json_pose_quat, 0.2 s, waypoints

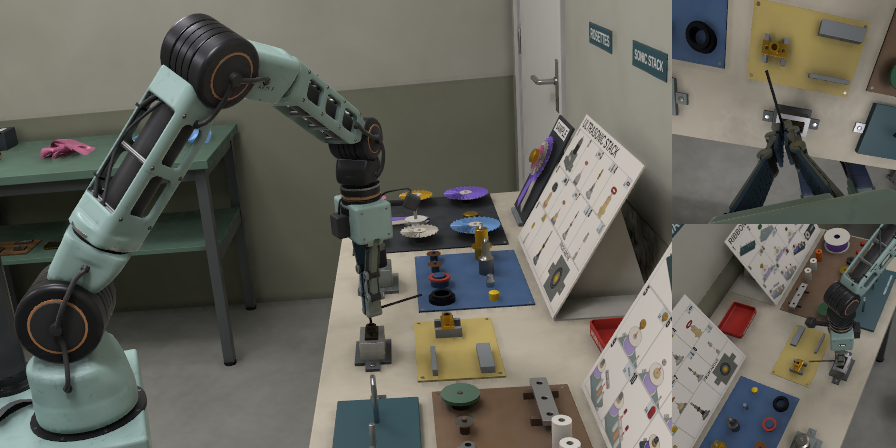R 482 186 80, 0 0 -100, 11 -99 0, 3. Base. Camera 131 -1048 646, 23 92 -31, 96 -27 -10
{"arm": {"position": [0.482, 0.186, 0.080], "rotation": [0.000, 0.998, 0.056, 0.001], "gripper": 0.003}, "base": [0.000, 0.000, 0.000]}

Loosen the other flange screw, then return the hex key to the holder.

{"arm": {"position": [0.482, 0.187, 0.079], "rotation": [0.000, 0.968, 0.250, 0.001], "gripper": 0.001}}
